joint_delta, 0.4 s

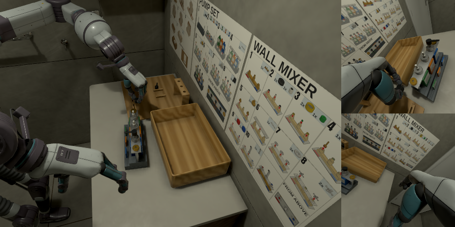R joints 62 60 -16 125 61 -99 38, 613 -354 1209, 1 0 -100, 100 0 1, 119, tips 21 -14 152, 30 130 154, 6 130 154. L joints 113 55 -101 111 70 -51 35, 710 173 1051, -1 1 -100, -87 49 2, 4, tips 19 -40 152, 30 -73 155, 9 -56 79. Torso joints 512. Camera 765 -637 1711, 10 72 -69, 99 -11 2

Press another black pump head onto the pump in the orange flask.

R499500500500500501500500t500500500i500500500m500500500 L508459503534389385767496t511474491i499527488m500500500
